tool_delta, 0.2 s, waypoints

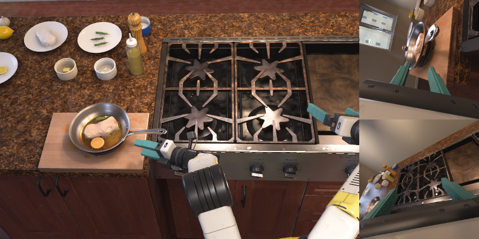R 347 1041 796, -27 50 82, 93 35 10, 110. L -220 1308 877, -83 30 46, 29 95 -8, 44. Camera 2348, -6 80 60, 100 7 0

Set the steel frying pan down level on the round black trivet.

R500500500500500500500 L484500495500499500500
